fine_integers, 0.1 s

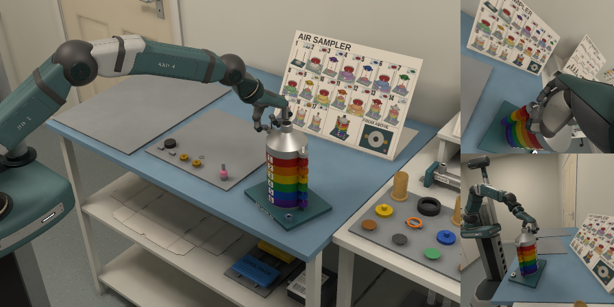R 371 663 200, 0 0 -100, 45 89 0, 11, tips 17 28 107, 18 65 108, 6 43 72. Base. Camera 1276 -416 1085, -58 59 -56, 74 67 -6
37111,66285,20000,-7212,-30541,38,1096,1730,2829,10679,1753,6535,10797,645,4316,7217,0,0,0

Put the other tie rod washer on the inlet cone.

37097,66245,21805,-7215,-30543,37,1153,1730,2802,10716,1737,6570,10796,645,4347,7387,2,0,-1
